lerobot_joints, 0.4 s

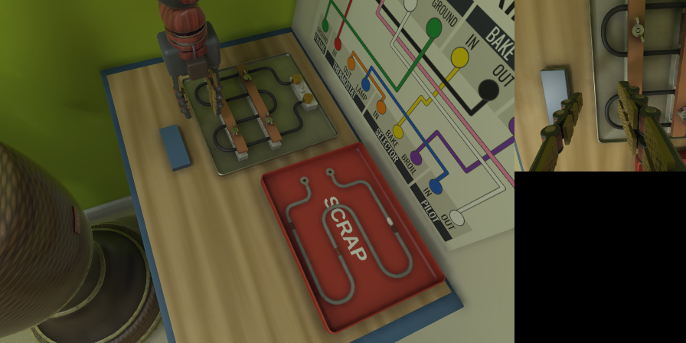R joints -14 6 37 99 -1 36 99, 519 119 108, 2 0 -100, 100 8 2, 47. Torso joints 261. Camera 473 -305 651, 19 41 -89, 95 -30 7
{"j1.pos": -13.7, "j2.pos": 5.7, "j3.pos": 37.4, "j4.pos": 99.3, "j5.pos": -0.6, "j6.pos": 36.0, "j7.pos": 99.5, "grip.pos": 36, "t1.pos": 261.2}

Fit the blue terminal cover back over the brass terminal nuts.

{"j1.pos": -12.2, "j2.pos": -0.4, "j3.pos": 42.0, "j4.pos": 109.0, "j5.pos": -0.6, "j6.pos": 28.4, "j7.pos": 97.5, "grip.pos": 44, "t1.pos": 261.2}
